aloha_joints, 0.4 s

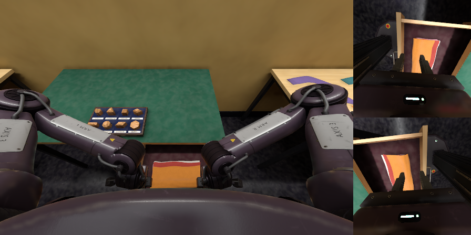R joints 83 30 -123 139 -69 -31 105, 200 -123 893, 0 1 -100, -100 1 0, 40. L joints 82 36 -123 140 -69 -32 100, 202 137 894, 0 1 -100, 100 -1 0, 40. Torso joints 809. Base. Head 0 54. Camera 130 -4 1509, 58 0 -82, 0 -100 0
[1.431, 0.627, -2.139, 2.444, -1.213, -0.565, 1.738, 0.36, 1.449, 0.520, -2.146, 2.423, -1.198, -0.542, 1.838, 0.36, 0.809, 0.000, 0.000, 0.000, 0.001, 0.951]

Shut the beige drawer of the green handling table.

[1.431, 0.634, -2.143, 2.449, -1.210, -0.571, 1.734, 0.36, 1.448, 0.503, -2.143, 2.425, -1.212, -0.545, 1.864, 0.36, 0.809, -0.032, 0.065, -0.071, -0.001, 0.950]
